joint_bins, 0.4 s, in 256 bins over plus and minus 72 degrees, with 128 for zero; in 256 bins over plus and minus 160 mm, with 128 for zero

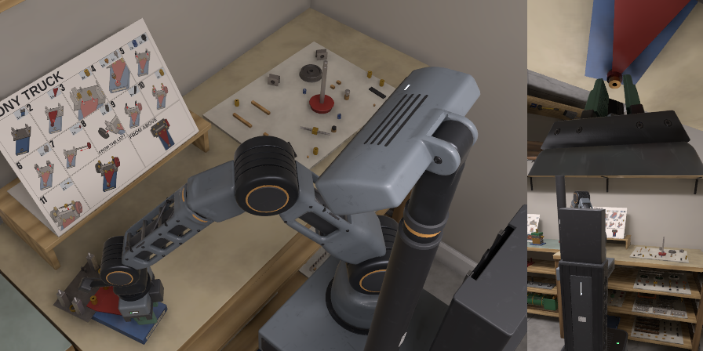R joints -45 34 102 0 50 0, 376 312 54, -7 -8 -99, 70 -71 0, 26. Torso joints 505. Base. Camera -205 616 1186, 43 -49 -76, -75 -66 0

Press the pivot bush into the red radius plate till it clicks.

128 124 134 128 117 128 72 128 128 128 128
